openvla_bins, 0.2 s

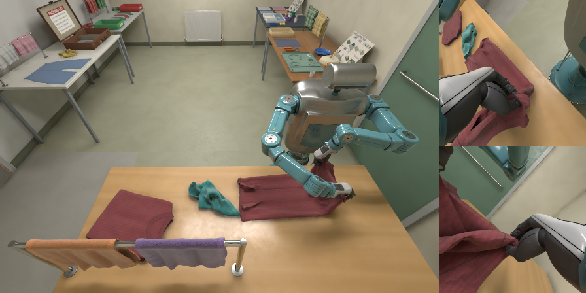R 565 235 930, 42 62 67, 91 -33 -26, 5, tips 15 41 121, 21 60 124, 4 62 124. L 556 83 1077, 42 61 67, 90 -33 -27, 4, tips 15 -39 122, 20 -56 124, 5 -59 124. Base. Camera 1793, -1 -70 -72

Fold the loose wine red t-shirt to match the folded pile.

119 123 122 128 133 123 0 128 128 128 128 128 128 128 128 128 119 123 122 128 134 122 0 128 128 128 128 128 128 128 128 128 128 128 128
